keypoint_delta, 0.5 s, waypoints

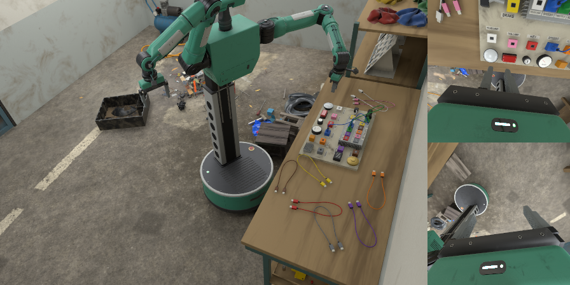R -391 960 1356, 0 100 0, -85 0 -52, 110. L 569 1273 1730, -7 100 4, -54 0 -84, 27. Base. Camera 1471, -8 68 73, 99 12 0

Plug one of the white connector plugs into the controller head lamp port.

R500501497500500501500500501 L633572557445480586480480563 B500500500
